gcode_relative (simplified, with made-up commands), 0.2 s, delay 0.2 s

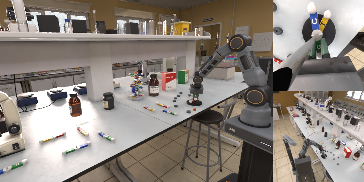R 83 -430 974, -26 -33 -91, -79 62 0, 17. Base. Camera 1047 450 1369, -43 -87 -26, -89 45 -5

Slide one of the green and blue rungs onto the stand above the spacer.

G91 G1 X0.0 Y0.0 Z-0.6 A0.0 B0.0 C0.0 S34.6
